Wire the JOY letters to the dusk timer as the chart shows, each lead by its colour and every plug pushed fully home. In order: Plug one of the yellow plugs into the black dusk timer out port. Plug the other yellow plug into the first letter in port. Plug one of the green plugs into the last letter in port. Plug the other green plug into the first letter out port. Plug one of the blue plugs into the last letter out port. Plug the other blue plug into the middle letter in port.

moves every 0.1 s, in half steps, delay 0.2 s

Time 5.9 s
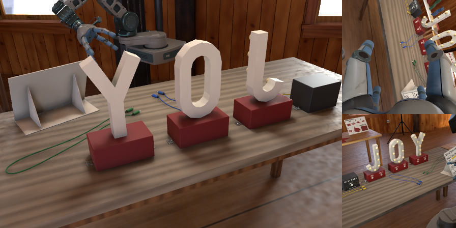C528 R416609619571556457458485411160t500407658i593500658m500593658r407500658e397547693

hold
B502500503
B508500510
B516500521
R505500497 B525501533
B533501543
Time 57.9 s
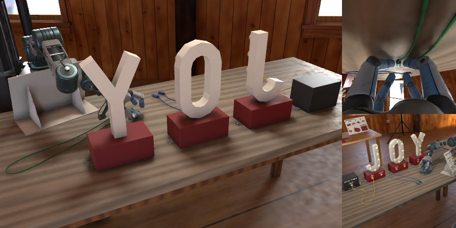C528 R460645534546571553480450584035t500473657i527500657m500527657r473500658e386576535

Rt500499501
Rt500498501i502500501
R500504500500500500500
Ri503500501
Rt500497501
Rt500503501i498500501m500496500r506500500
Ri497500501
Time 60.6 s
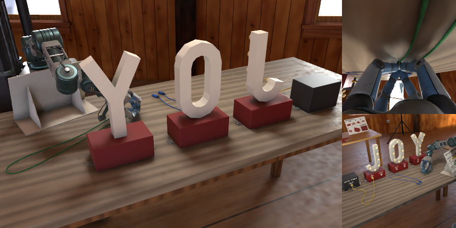C528 R460646533546571553479450584004t500486655i516500655m500509657r492500657e386577535

Rt500520487i469500478m500464471r534500472
R501500501t500524484i464500472m500459464r539500465
R501492501t500525483i463500470m500458462r540500463
R501482499501502501500t500523484i464500471m500459464r539500465
R502470491503510503500t500518488i470500478m500465472r533500473
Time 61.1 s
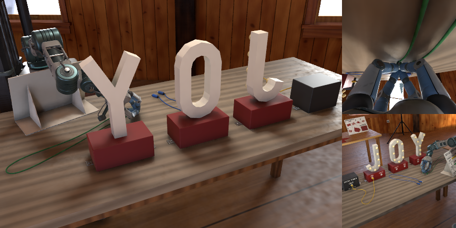C528 R460646533546571553479450584003t500487655i515500655m500509657r493500656e386577535

R505462483506522505500t500513492i477500485m500472480r526500481
R507454471508536509500t500509495i484500491m500479486r520500487
R509456460512548513500t500510495i482500490m500477485r522500486
R513466453515558513500t500514492i477500486m500472480r526500481
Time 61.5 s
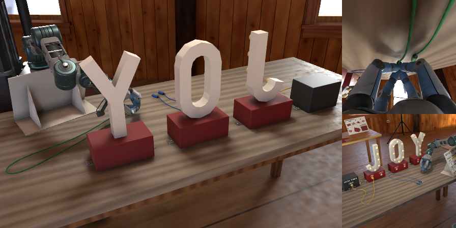C528 R461641532548571552484448584003t500487655i516500655m500509657r493500656e385573535

R514478448515564513500t500517490i473500482m500468476r531500477
R511482448512568511500t500520487i469500478m500464471r534500472
R510482447512568508500t500522485i466500474m500461467r538500468
R510482447509568505500t500525483i462500470m500458462r540500463
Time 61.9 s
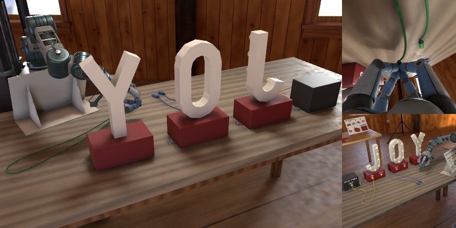C528 R463634523558571539520441578004t500486655i516500655m500509657r492500657e381564539

R510482447506570505500
R506482449502570504500e490452553
R502484453496570504500i462500469e496454558
R496486453490570505500
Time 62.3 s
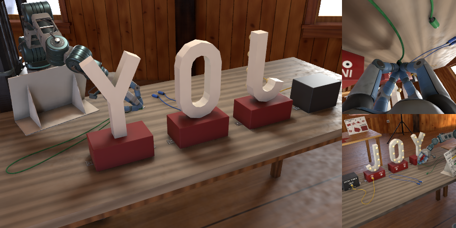C528 R466630510568573510560437549003t500487655i516500655m500509657r493500656e377553546

R491486459486570506500
R483488466482568511500
R477488474480564514500
R474490484480556514500
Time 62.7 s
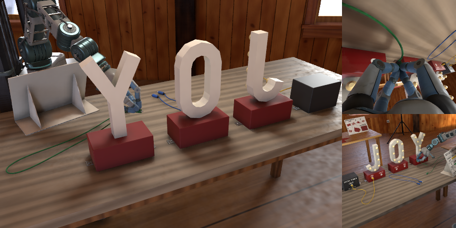C528 R465627499561574473579441516003t500487655i516500655m500509657r493500656e378544558

R473494492481546512500
R477496496485534511500
R484496499488524508500
hold
